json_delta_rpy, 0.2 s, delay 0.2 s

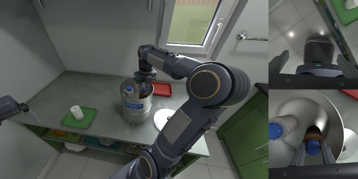R 337 -415 234, 0 0 -100, -40 -92 0, 33. L 429 122 312, 0 0 -100, 0 -100 0, 110. Base. Head -43 42. Camera 33 -57 652, 55 -50 -67, -68 -74 0

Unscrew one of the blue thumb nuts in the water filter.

{"right": {"rotation": {"roll": 0.0, "pitch": 0.0, "yaw": 24.1}, "grip": 0.20}}
